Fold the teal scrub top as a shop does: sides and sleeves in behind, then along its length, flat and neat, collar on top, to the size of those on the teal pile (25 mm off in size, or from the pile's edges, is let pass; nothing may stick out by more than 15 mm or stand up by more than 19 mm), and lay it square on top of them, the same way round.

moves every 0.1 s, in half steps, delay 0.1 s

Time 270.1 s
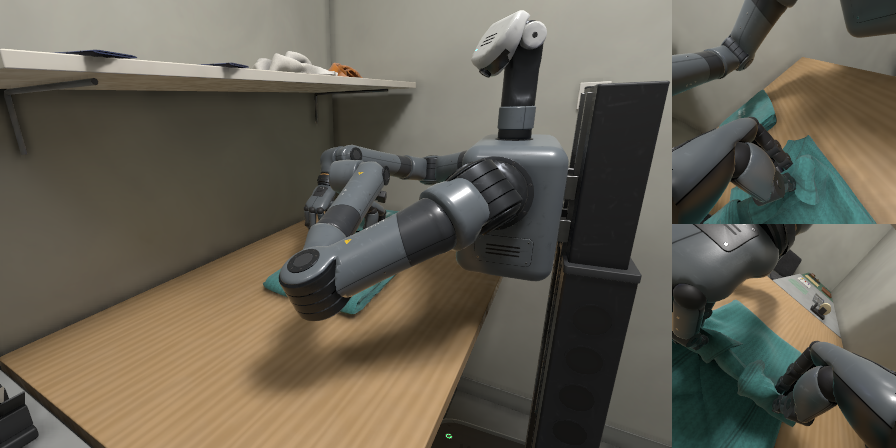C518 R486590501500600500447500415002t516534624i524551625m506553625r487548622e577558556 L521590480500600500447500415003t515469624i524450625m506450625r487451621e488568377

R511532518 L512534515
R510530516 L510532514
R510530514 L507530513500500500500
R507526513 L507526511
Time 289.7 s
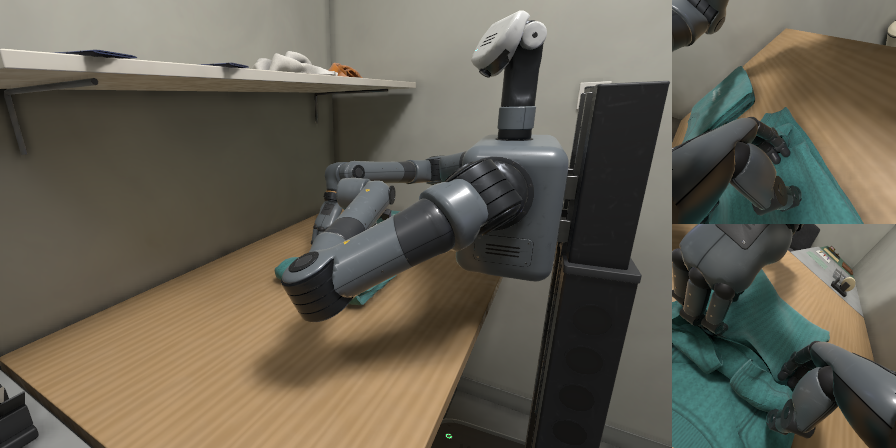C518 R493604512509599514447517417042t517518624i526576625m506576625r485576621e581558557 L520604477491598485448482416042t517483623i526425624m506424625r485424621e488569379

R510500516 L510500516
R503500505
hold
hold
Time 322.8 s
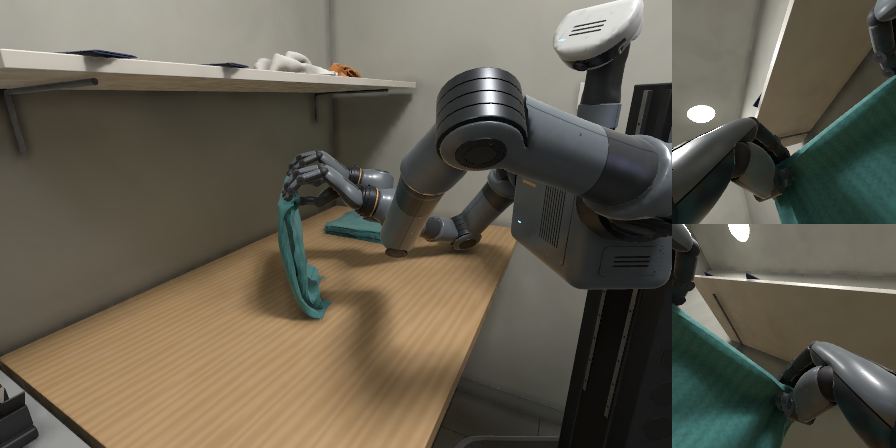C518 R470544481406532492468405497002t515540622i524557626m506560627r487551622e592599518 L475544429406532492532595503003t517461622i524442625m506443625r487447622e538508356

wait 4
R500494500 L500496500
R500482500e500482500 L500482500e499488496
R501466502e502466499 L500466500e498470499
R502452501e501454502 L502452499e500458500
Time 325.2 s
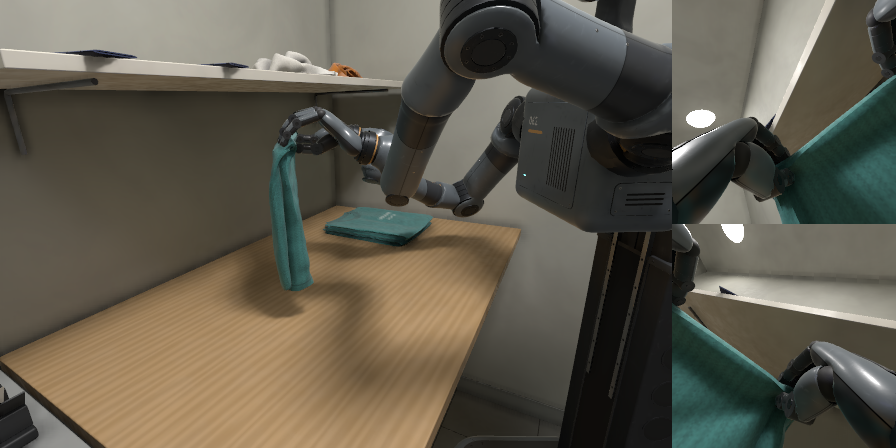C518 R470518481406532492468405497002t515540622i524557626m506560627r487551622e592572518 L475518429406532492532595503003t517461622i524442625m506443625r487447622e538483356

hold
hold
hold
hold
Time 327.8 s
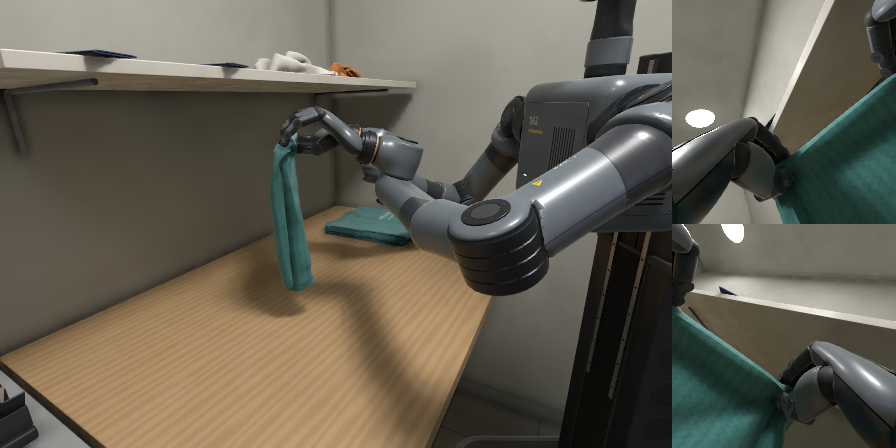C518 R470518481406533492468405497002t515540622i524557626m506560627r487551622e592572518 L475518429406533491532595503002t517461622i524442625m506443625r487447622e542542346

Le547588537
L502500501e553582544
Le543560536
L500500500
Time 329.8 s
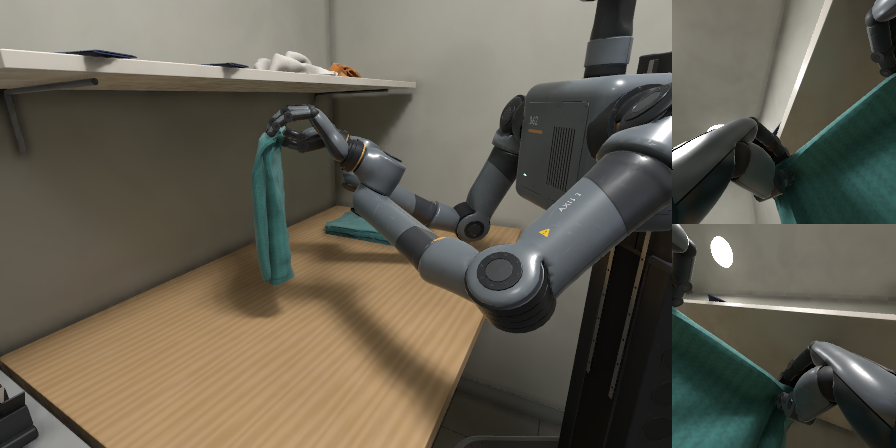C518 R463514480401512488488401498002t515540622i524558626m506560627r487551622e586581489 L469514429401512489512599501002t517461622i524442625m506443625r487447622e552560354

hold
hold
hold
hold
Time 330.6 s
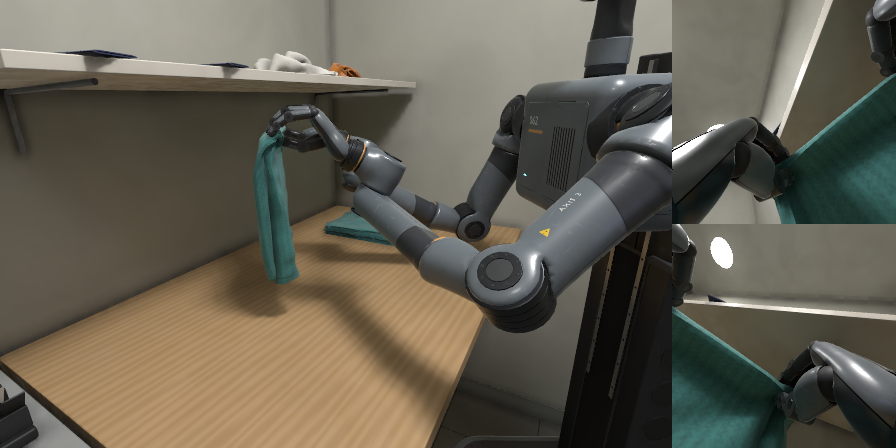C518 R463514480401512488488401498002t515540622i524558626m506560627r487551622e586582489 L469514429401512489512599501002t517461622i524442625m506443625r487447622e552560354

B503500482
B505500469
R500500506 B507500458
L501500504 B508500449
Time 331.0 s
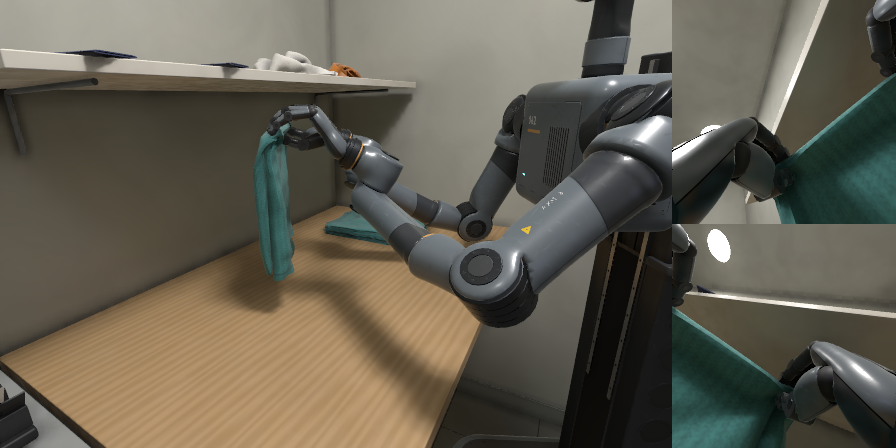C518 R466514490401512495488401499002t515540622i524558626m506560627r487551622e587582491 L468514438401512496512599501002t517461622i524442625m506443625r487447622e547560358

L501500504 B510499441
R502500501 B511499434
R502500501 B512499429
R503500503 B512499425
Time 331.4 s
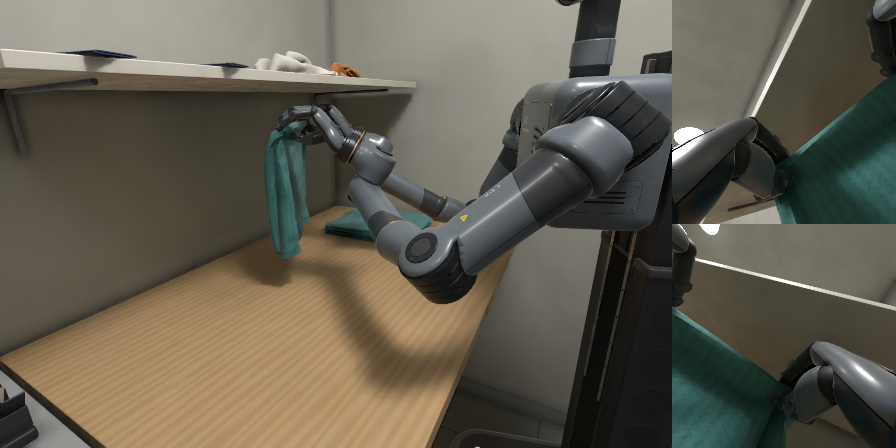C518 R477514520402512513488401501002t514540622i524557626m506560627r487551622e596582497 L470514468402512514512599498002t517461622i524442625m506443625r487447622e533560374

L502498501 B513499422
B513499420
R502498499500502500500 B513499421
B513499423
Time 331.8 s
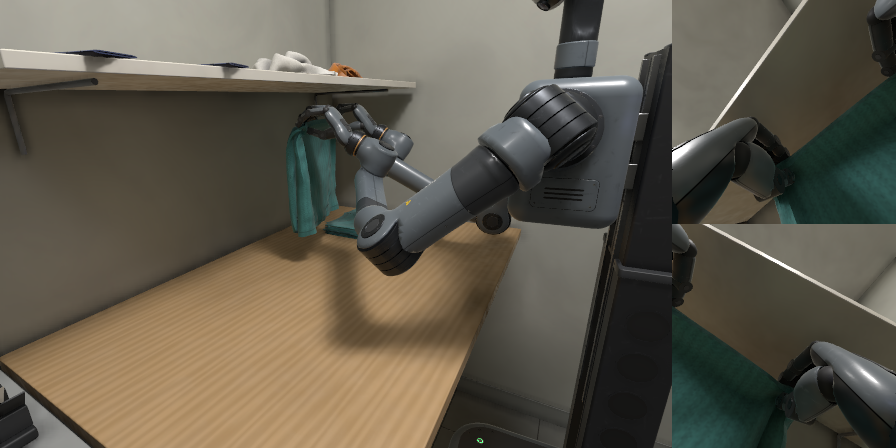C518 R498514554407512535489401504002t514540622i524557625m506560627r487551622e609582504 L479514505408512536511599496002t517461622i524442625m506443625r487447622e519560398

B513499428
B511499433
B510499441
L501498496 B508499449
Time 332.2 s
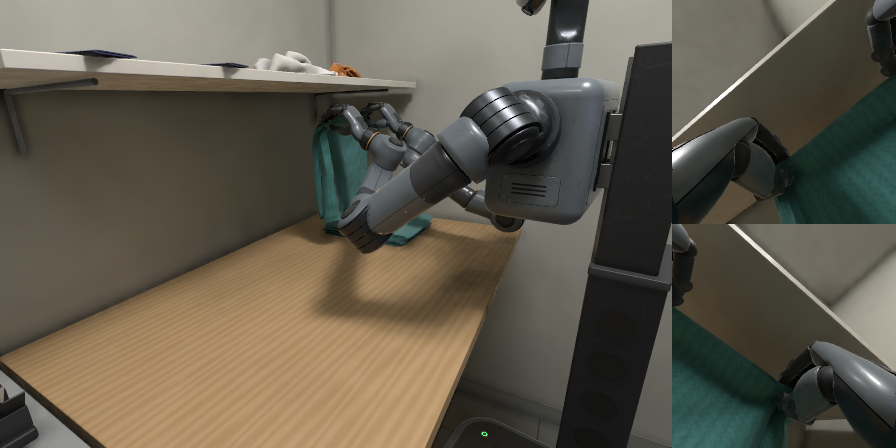C518 R524514579417512555489401506002t514540622i524557625m506560627r487551622e622582507 L495514536417512555510599493002t517461622i524442625m506443625r487447622e511560423

R499498498 L499498496 B507499459
B505500469
R497498497 L497500497 B504500480
B502500491
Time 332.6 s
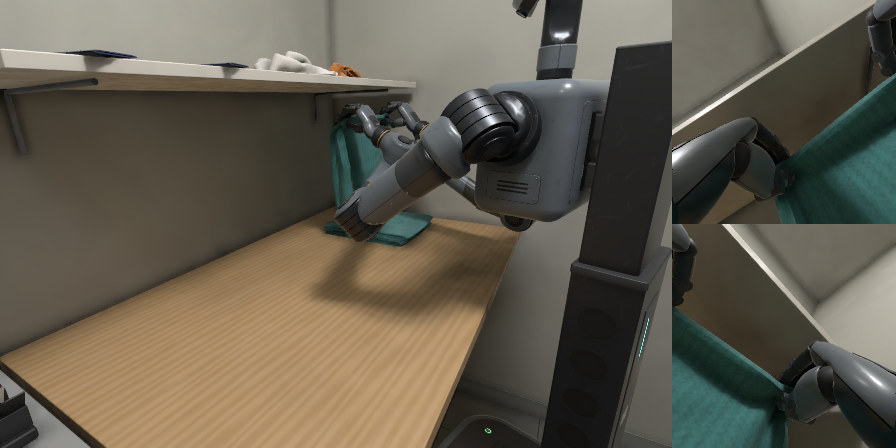C518 R540514591424512564490401507002t514540622i524557625m506560627r487551622e629582508 L506514551424512564509599492002t517461622i524442625m506443625r487447622e509560439

R497498497 L497498495
hold
hold
L502500499
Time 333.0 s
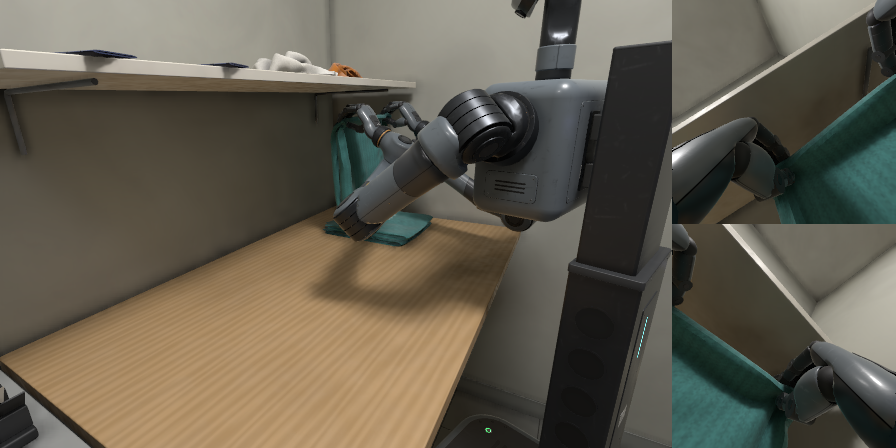C518 R540514591425512565490401507002t514540622i524557625m506560627r487551622e630582508 L506514552425512565509599492002t517461622i524442625m506443625r487447622e509560441

R502500501
hold
R502498499501498502500
hold
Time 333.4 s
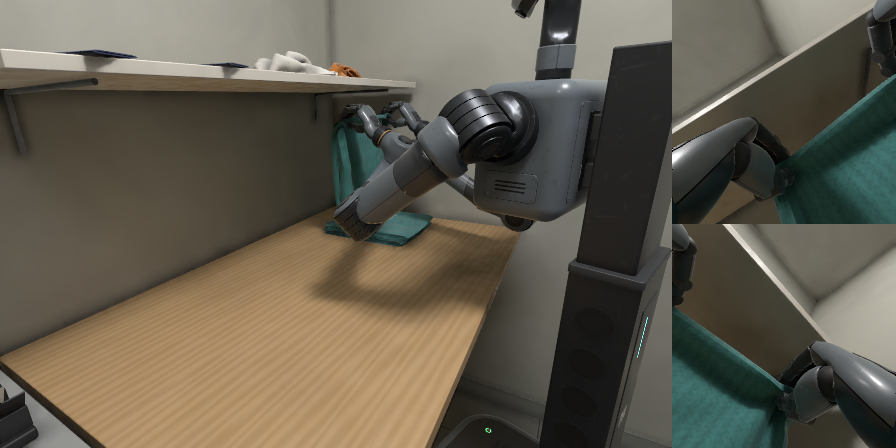C518 R540514591425512565491401507002t514540622i524557625m506560627r487551622e630582508 L507514552425512565509599492002t517461622i524442625m506443625r487447622e509560441

R500498500500500500500
R500500500500500500500
hold
hold
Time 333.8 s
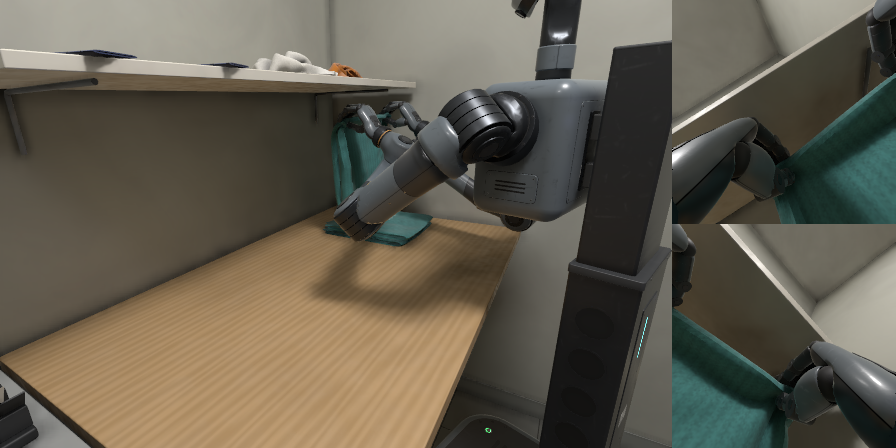C518 R540514591424512564491401507002t514540622i524557625m506560627r487551622e630582508 L507514552425512565509599492002t517461622i524442625m506443625r487447622e509560441

hold
hold
hold
hold
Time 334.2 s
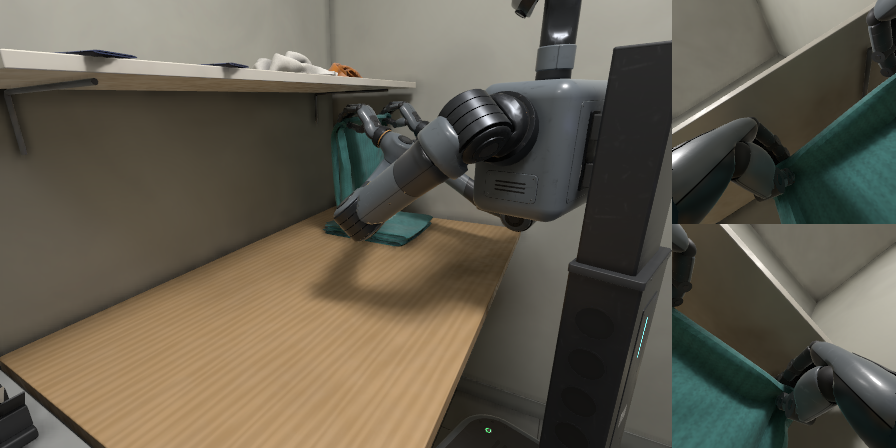C518 R540514591424512564491401507002t514540622i524557625m506560627r487551622e629582508 L507514552425512565509599492002t517461622i524442625m506443625r487447622e509560441

hold
hold
hold
hold
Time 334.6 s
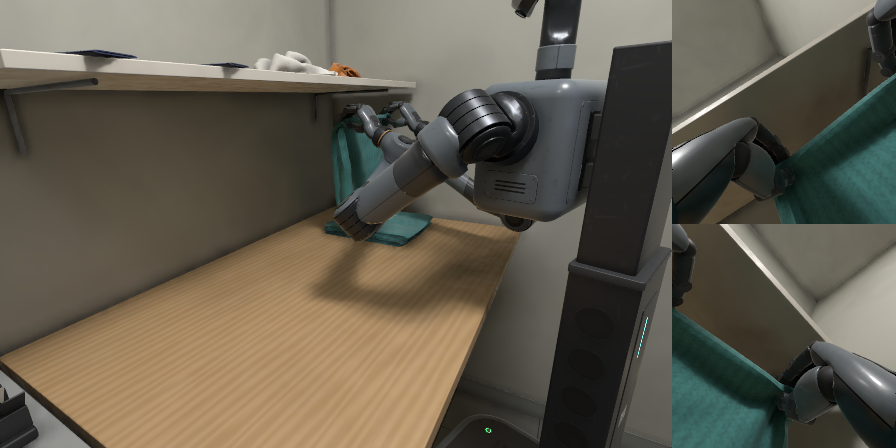C518 R540514591424512564491401507002t514540622i524557625m506560627r487551622e629582508 L507514552425512565509599492002t517461622i524442625m506443625r487447622e509560441

hold
R494498510 L494500508500498500500
R485500521500498500500 L488500518501496502500
R478500528498496501500 L485500522501496502500
R477500529 L484500525500496500500
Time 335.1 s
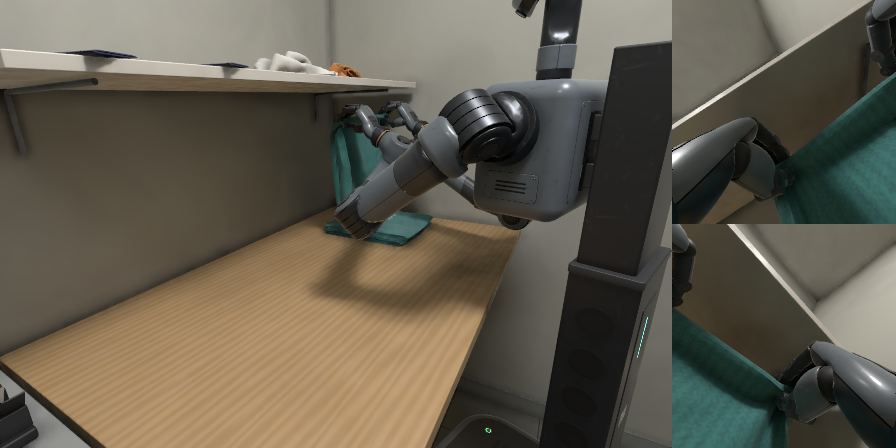C518 R538514594423512563491401507002t514540622i524557625m506560627r487551622e628581509 L505514554423511563509599493002t517461622i524442625m506443625r487447622e509559442

R477500529500496500500 L482498525500496500500
R477500529 L482498525500496500500
R476498533500496500500 L480498526500496500500
R474500534500496500500 L478500528500496500500
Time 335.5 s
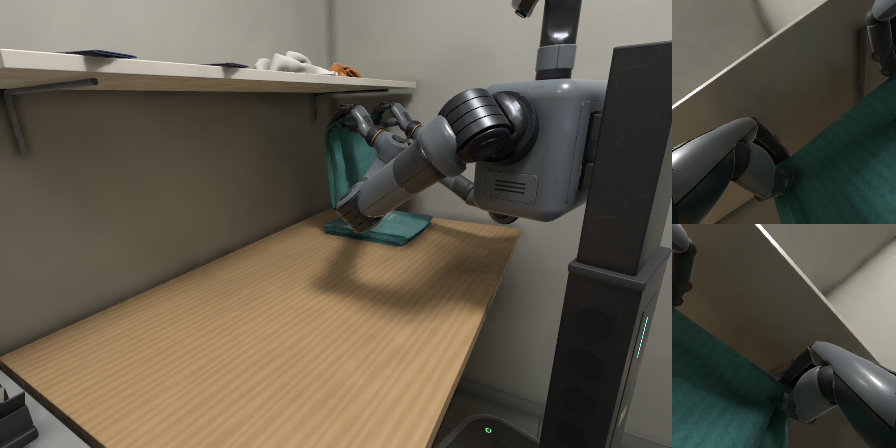C518 R533514601422512561491401508002t514540622i524557625m506560627r487551622e622578513 L501514560421511561509599493002t517461622i524442625m506443625r487447622e510557447

R474500534500496500500 L478500528500496500500
R471500532500496500500 L478502528498496501500
R471500532500496500500 L478500528500496500500
R471500532500496500500 L476500527500496500500
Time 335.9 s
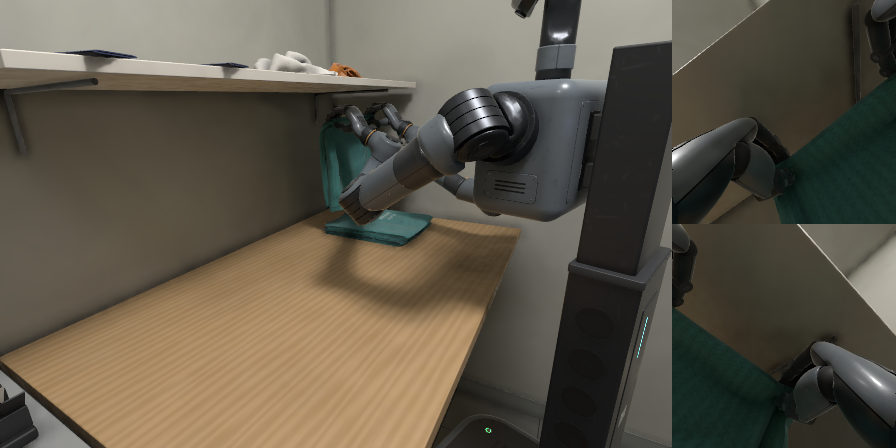C518 R526514608420512558490401507002t514540622i524557625m506560627r487551622e616573518 L496514566420512558509599493002t517461622i524442625m506443625r487447622e512554452

R469500533500496500500 L476498527500496500500
R469500531500496500500 L474500527
R470500528 L474500525500498500500
R470500526500498500500 L473502524499496498500
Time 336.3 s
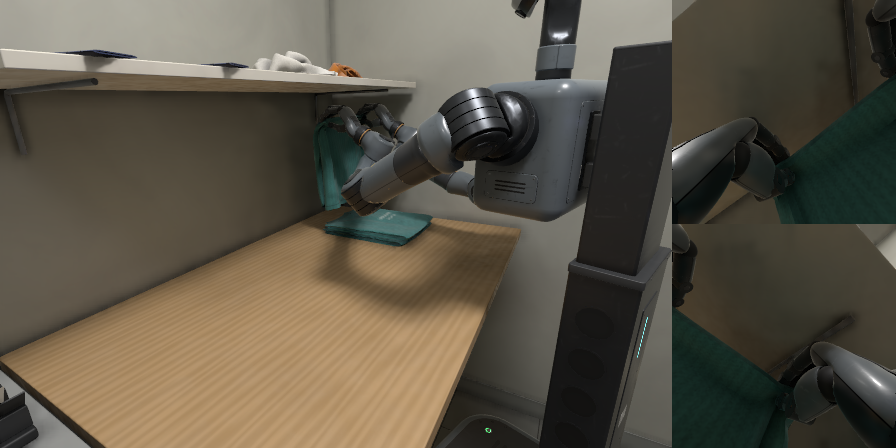C518 R519514615418512556490401507002t514540622i524557625m506560627r487551622e609567522 L490514573418512556510599493002t517461622i524442625m506443625r487447622e513551457

R468502527499498498500 L471502524
R466504529499498498500 L470504526498498499500
R466506529498498499500 L469506525498498499500
R466508528497498497500 L471508524498498499500
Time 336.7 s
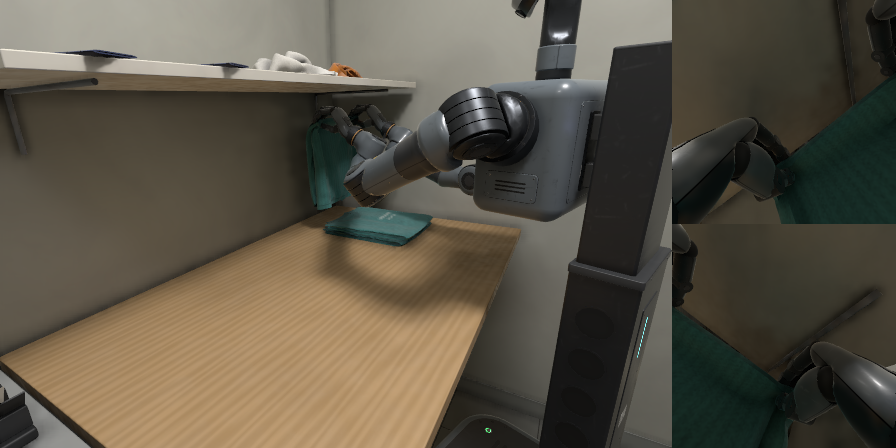C518 R512515622417513554489401507002t514540622i524557625m506560627r487551622e603559526 L484515578417513554511599493002t517461622i524442625m506443625r487447622e515546461

R469508525499498496500 L473508522497498497500
R474508519499498496500 L478508518
R485510514497498497500 L487510512499498496500
R492512508497500497500 L491514506497498497500
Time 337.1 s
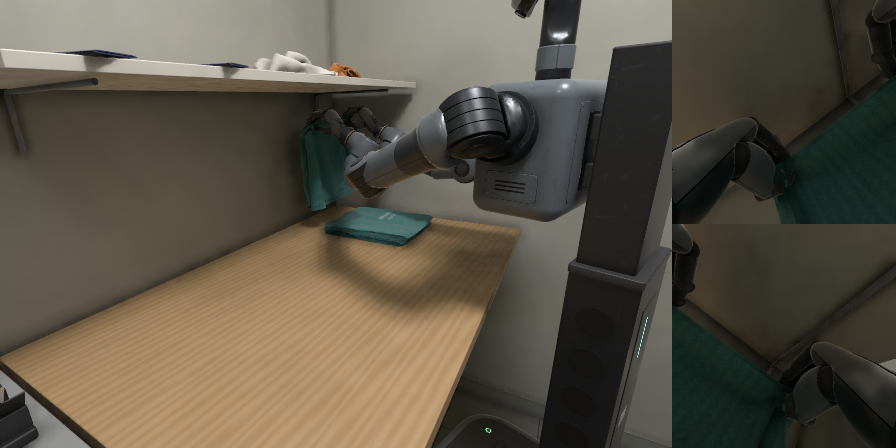C518 R506517626416516552487401508002t514540622i524557625m506560627r487551622e598551530 L478517583416516553513599491002t517461622i524442625m506443625r487447622e517542466

R499516502497500495500 L498516501497500495500
R505518497497500495500 L505518495497500495500
R511524493496500493500 L508522492496500493500
R513526493496500493500 L511526493496500491500
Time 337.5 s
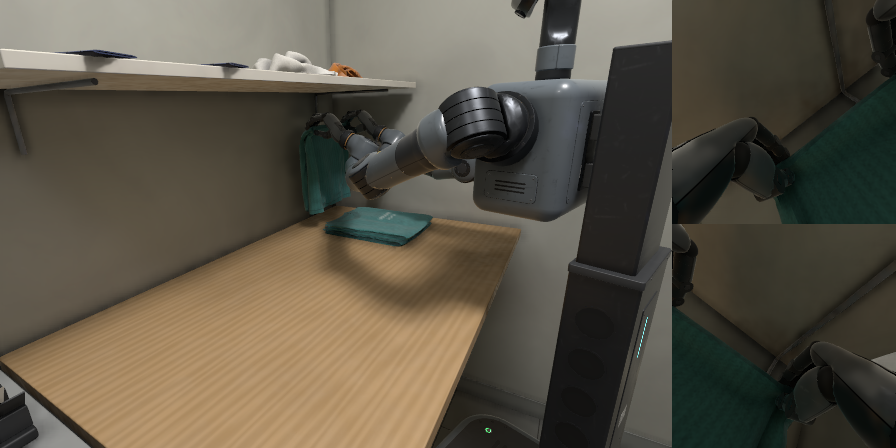C518 R506521627417520552483402511002t514540622i524557625m506560627r487551622e599550531 L478521583417520552517598489002t517461622i524442625m506443625r487447622e518543466

R513522493494500493500 L514524492496500493500
R514520492494500493500 L514520490494500493500
R518516489496500493500 L516516490494500493500
R519514487496500493500e529524499 L519514487496500493500e497514488
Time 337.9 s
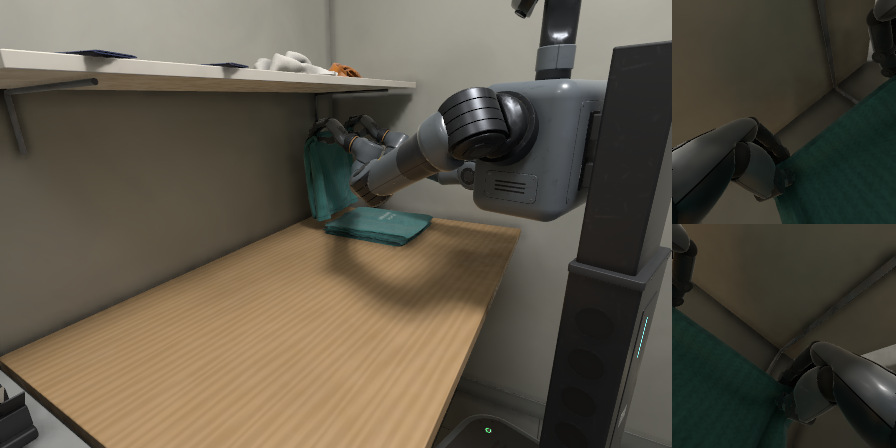C518 R509527625418527551477404515002t514540622i524557625m506560627r487551622e603555531 L481526581418527551523596485003t517461622i524442625m506443625r487447622e519547464

R523512486496500493500e533524500 L523512486497500495500
R523512486497500495500 L523512484497500495500
R523512486497500495500 L523514486496500493500r500503499
R523512486497500495500 L523512486496500493500
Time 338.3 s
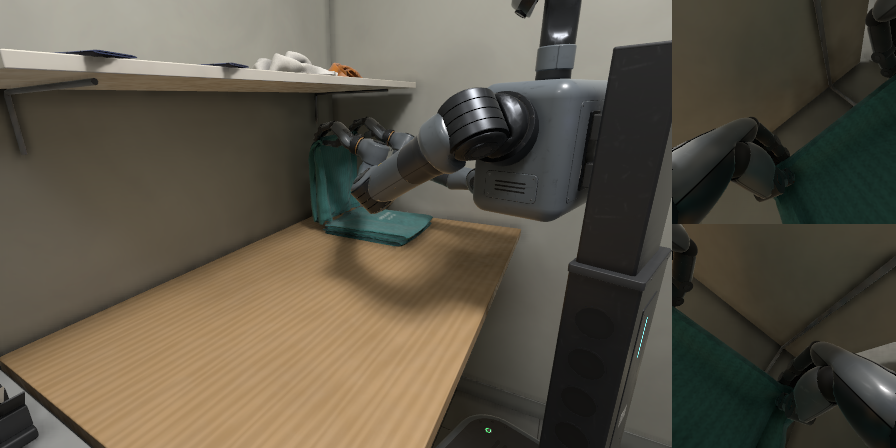C518 R513530622420533550472405518002t514540622i524557625m506560627r487551622e611561530 L486530578420532550528595483002t517461622i524442625m506443625r487448622e519551462

R523512486497500495500 L523512486497500495500
R523514484497498495500 L523512486497500495500
R521514484497498495500 L521514486497498495500
R521514486497500495500 L521514486497498497500
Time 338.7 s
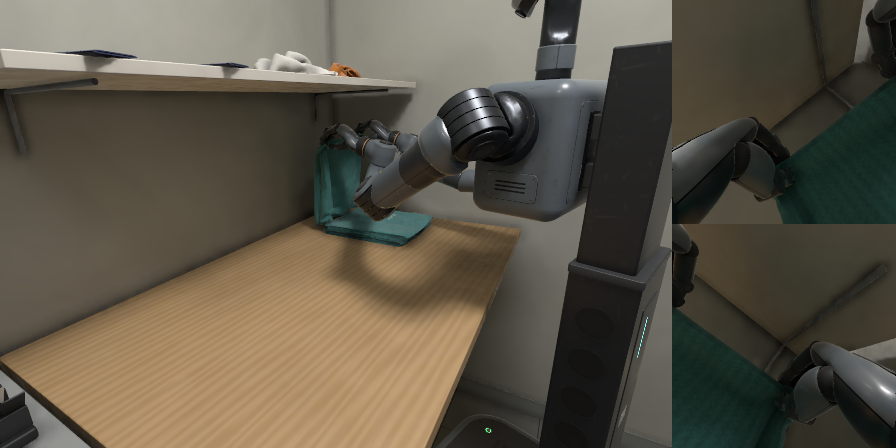C518 R518533619421538549468407520002t514540622i524557625m506560627r487551622e620564532 L491533575422538550532593480002t517462622i524442625m506444625r487448622e520555459

R521512486 L521514486497500497500
R520510489499500496500 L519510487497500497500
R518510489497498497500 L517510487497500497500
R516510490497500497500 L516510490497500497500
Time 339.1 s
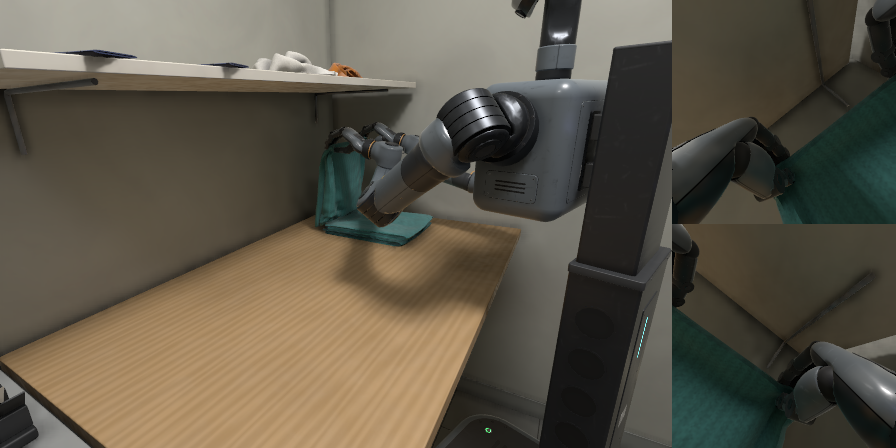C518 R522536616423541549465409522002t514540622i524557625m506560627r487551622e629566532 L495536572422541548534591478002t517462622i524442625m506444625r487448622e522558458

R511506493 L511506493
hold
hold
hold
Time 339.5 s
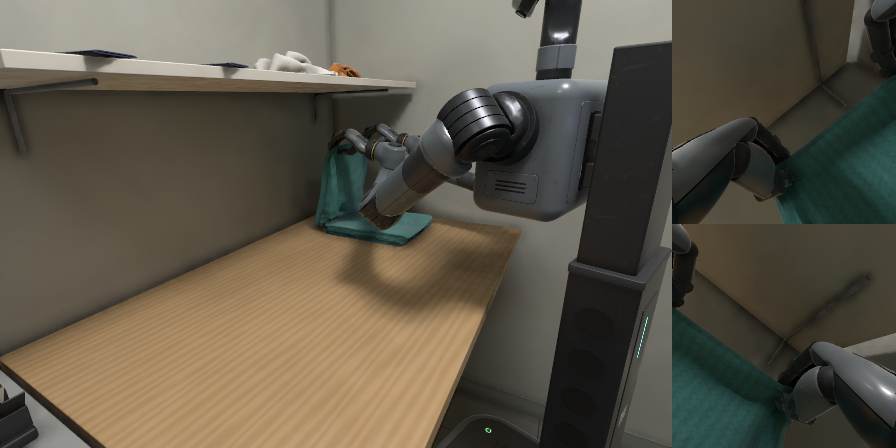C518 R524537615423542548465409523002t514540622i524557625m506560627r487551622e633566533 L497537571423542548535591477002t517462622i524442625m506444625r487448622e523559457

hold
hold
hold
hold
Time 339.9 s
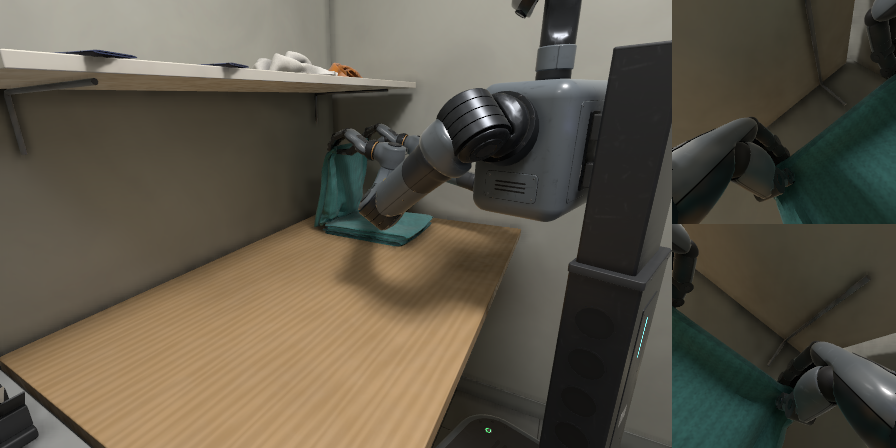C518 R524537615423542548465409523002t514540622i524557625m506560627r487551622e633566533 L497537571423542548535591477002t517462622i524442625m506444625r487448622e523559457

hold
hold
hold
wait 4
R509504496499500498500 L507504496499500498500
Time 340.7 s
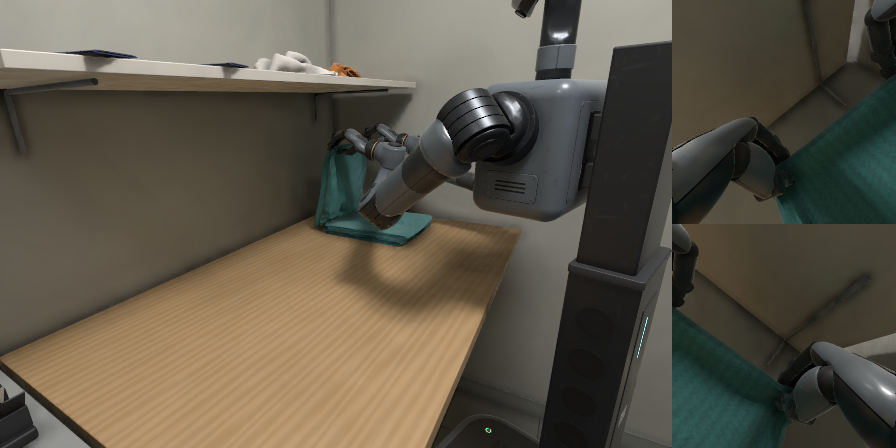C518 R524537615423542548464409523002t514540622i524557625m506560627r487551622e633566533 L497537571423542548535591477002t517462622i524442625m506444625r487448622e523559457

R516510490499500496500 L514510490499500496500
R520514489497500497500 L521512486497500497500
R521514486497498497500 L523514486497500497500
R523516486497498497500 L521518486497500495500
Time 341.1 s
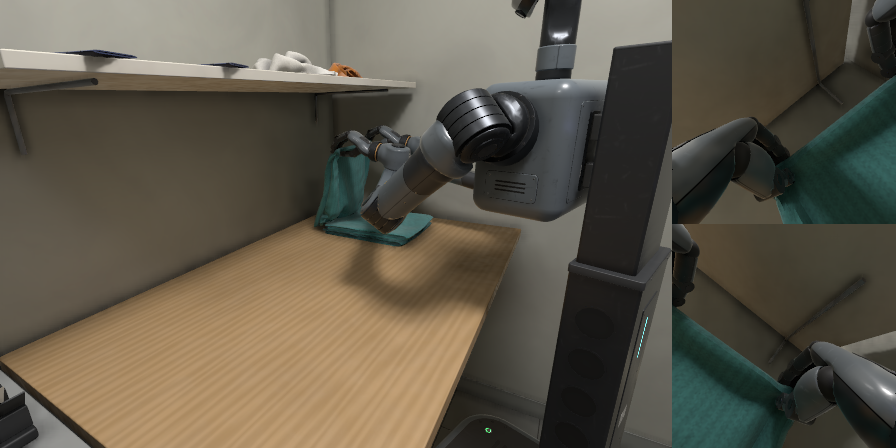C518 R527540613424545548462410524002t514540622i524557625m506560627r487551622e638566534 L500539569424544547537590476002t517462622i524442625m506444625r487448622e524561456

R523518486497500495500 L523518486497500495500
R525520483497500495500 L527520483497500495500e497506490
R528520482497500495500 L528520482497500495500e490500492
R528522480497500495500 L526520481497500495500e497506490
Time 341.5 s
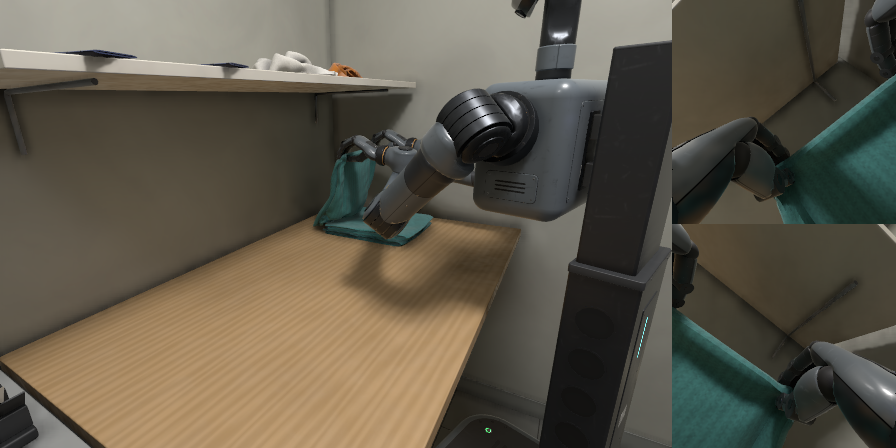C518 R533544610426548546459412526002t514539622i524557625m506560627r487551622e647566534 L505544566426548546541588474002t517462622i524442625m506444625r487448622e525564454

R528524482497500495500 L528524482497500495500e508514490
R530524482496500493500 L532526481497500495500
R532526479496500493500 L532526479496500493500
R532526479497500495500 L532526479496500493500
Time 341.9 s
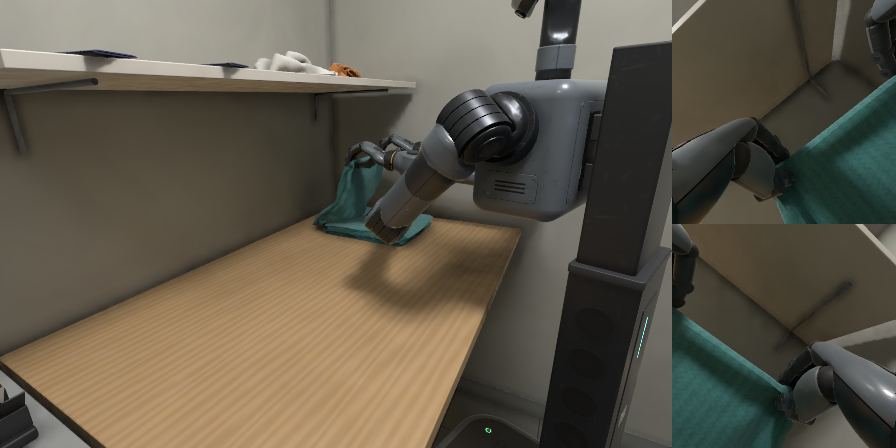C518 R539549606428553545455415528002t514539622i524556625m506560627r487551622e657564533 L512549562428552546544585472002t517462622i524442625m506444625r487448622e526566451

R532528479497498495500 L532528479494498493500
R532526481496498493500 L532528479494498493500
R532528481496500493500 L532528479497500495500
R532530479496500493500 L532528479497500495500
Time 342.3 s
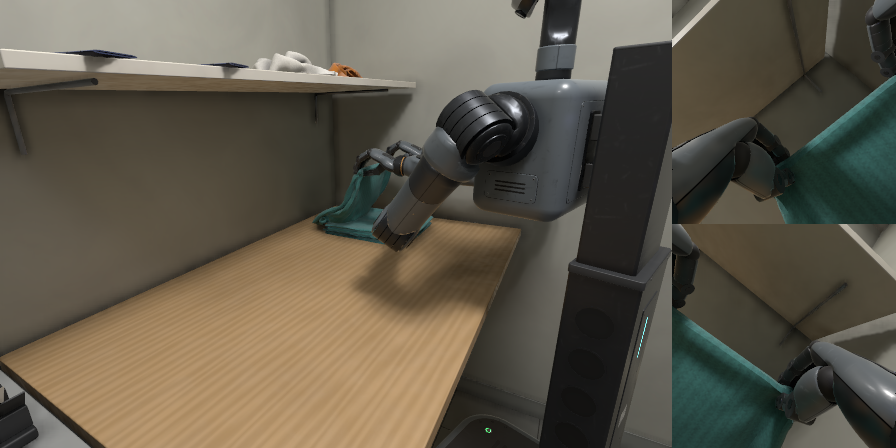C518 R546555602430557543451418530002t514539622i524556625m506560627r487551622e666563531 L519556558431558543549582469002t517462622i524443625m506444625r487448622e530570449

R530530480496500493500 L530528480496500493500
R530530480497500495500 L530530480496500493500
R530530482497500495500 L532530481496500493500
R530530482496500493500 L530530482494500493500
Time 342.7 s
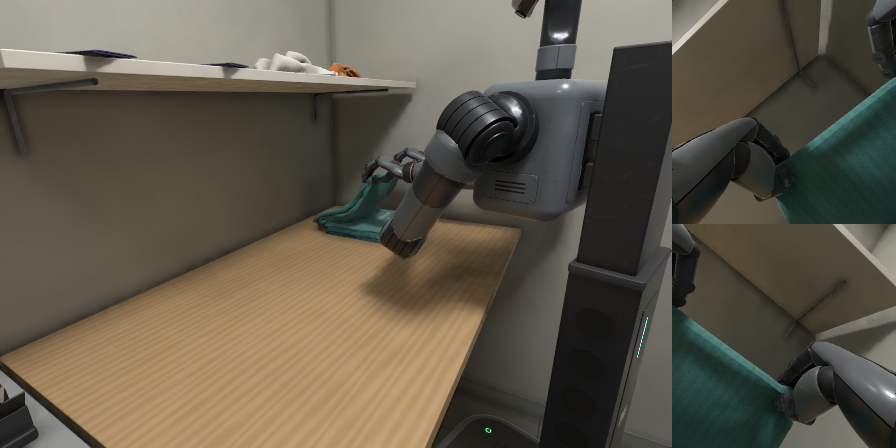C518 R553563597433562542448421533002t514539622i524556625m506559627r487551622e673562527 L525562553434562542552579467002t517462622i524443625m506444624r487448622e533573445

R529528484496500493500t508537480 L528530482495500495500
R527530483497500495500 L527530483497500495500
R527528483497500495500 L527528483497500495500e510508489
R525528483497500495500i498475488 L525526483497500495500e508506492
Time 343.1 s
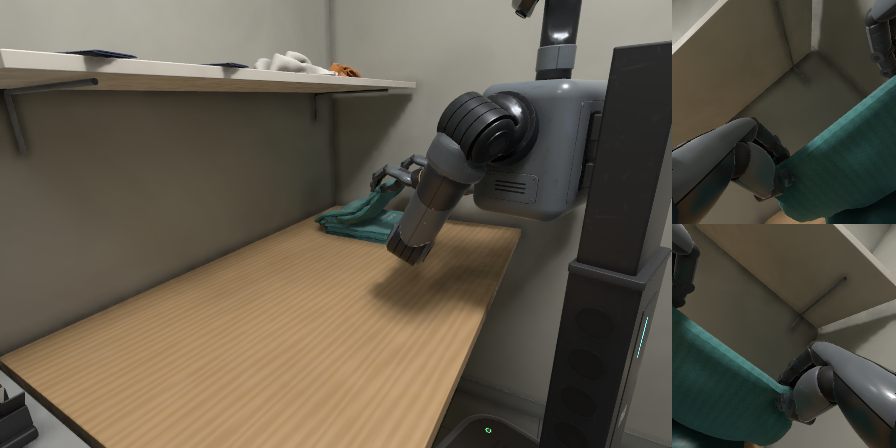C518 R559569593436566540444425535002t514539622i524556625m506559627r487551622e679561523 L532569550436566540556575465002t517462622i524443625m506444624r487448622e537576443

R523526486497500495500 L525528483497500495500
R523526486497500495500 L523528486497498495500
R522524488497500495500r500497499 L521524486497500495500
R520522489497500497500m500482491 L517522487497500495500
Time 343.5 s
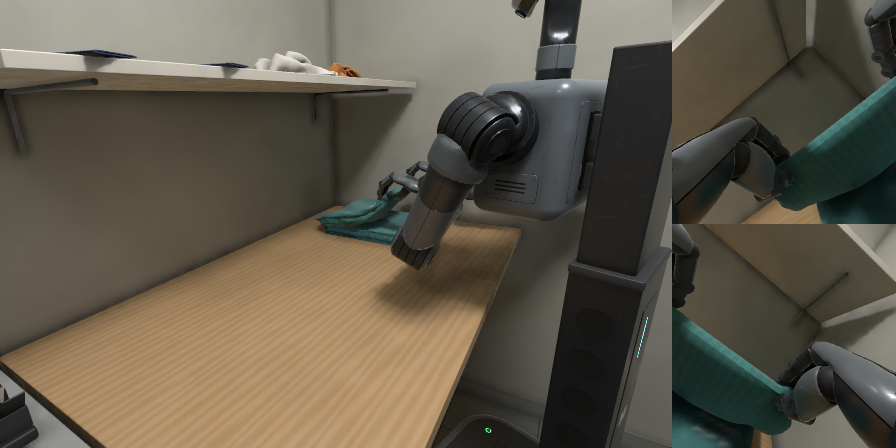C518 R564575590439569538441428537002t514539623i524555625m506559627r487551622e684561519 L537575546439569538558572463002t517462622i524443625m506444624r487448622e539578441

R518522489497500497500 L515520488
R514520490499500496500 L516518490497500497500t505463480
R513516493499500496500 L514516492497500497500
R509508496 L507510496m500513494
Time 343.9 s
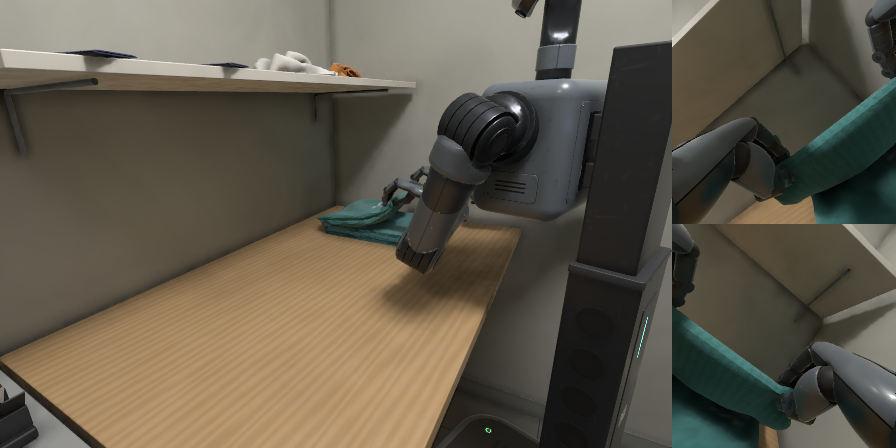C518 R568580588441571537440430538002t514538623i524555625m506559627r487550622e686561515 L540580544441572537560570462002t517462623i524443625m506444624r487448622e542579439

R503502497 L501504498i498526488r500503499
hold
hold
Lr500503499
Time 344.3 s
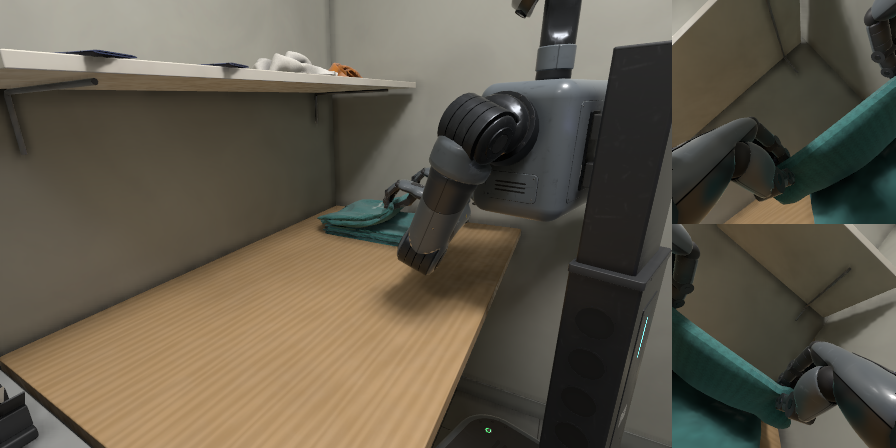C518 R569581587441572537439430538002t514538623i524555625m506559627r487550622e687561515 L541581544441572537561570462002t517462623i524443625m506444625r487448622e542580438

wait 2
R504504499499500498500 L503502497499500498500
R508508498499500496500 L507508496
R511512495497498497500 L513512495499500496500
R515514494497498497500 L515514494497500495500
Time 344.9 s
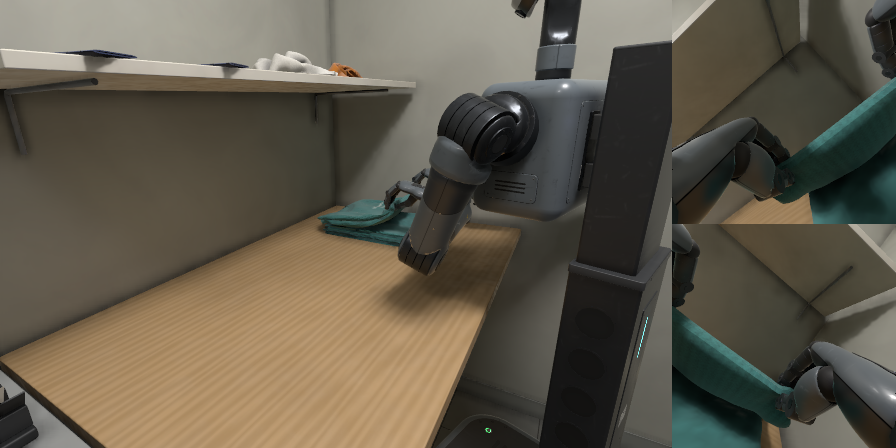C518 R570582587442573537438432538002t514538623i524555625m506559627r487550622e687560515 L542582543442573536561569461002t517462623i524443625m506444625r487448622e543580438

R517518495497500495500 L517516494497500495500
R517520494497500495500 L519520493497498495500
R516520492497500495500 L518522491497498495500
R516520492497500495500 L518522491497500495500
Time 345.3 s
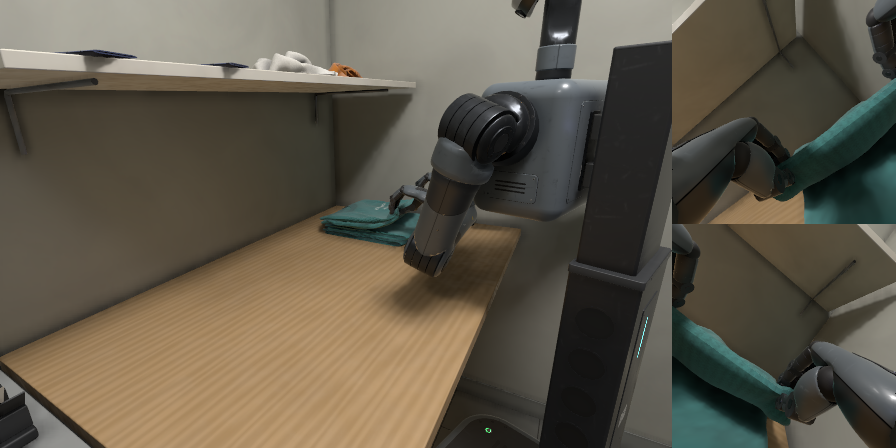C518 R573586586444576534436435540002t514538623i524555625m506559626r487550622e690559514 L546586542444576534564565460002t517462623i524443625m506444625r487448622e546581437

R516522492496498493500 L518520491496500493500
R516522492496498493500 L518520491496500493500e499498502
R517520494496500493500 L518520491496498493500t506462479e491496506
R516520492496500493500 L516520492497498495500e493498506
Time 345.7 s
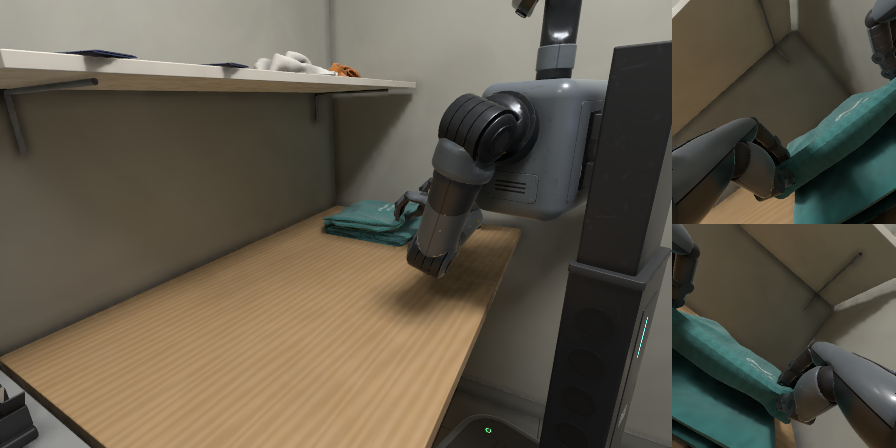C518 R577591584448579532432439541002t514538623i524555625m506559626r487550622e692557513 L550591540448579532567561459002t517463623i524444625m506444625r487448622e547581436

R514518492496498493500 L514518492495500495500e497500503
R513516493497498495500 L512516491494500493500e498498501
R511514495497500497500 L511512493e502500499
R509512496497500497500 L509510494499500496500e504502499
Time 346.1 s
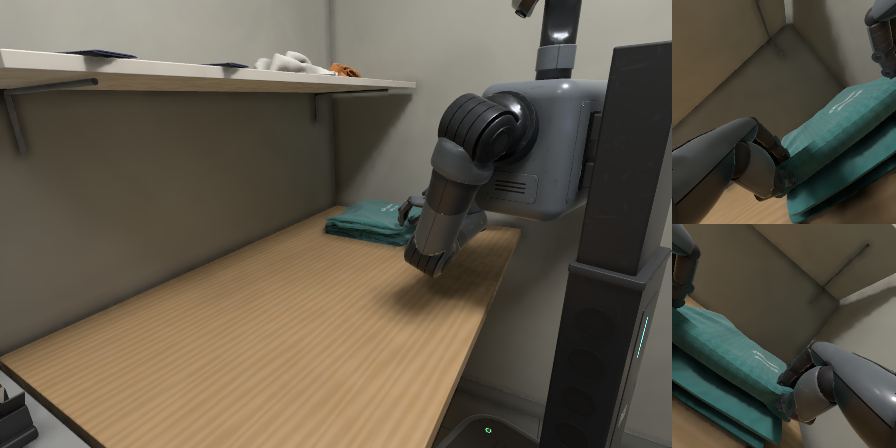C518 R580595582451582529430443542002t514538623i524555625m506559626r487550622e694554514 L553595538451582529570557457002t517463623i524444625m506444625r487448622e546581437

L505506497
hold
Lm500513493
hold
hold
Lm500513494
hold
hold
Li498526487r500504499
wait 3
Lr500503498
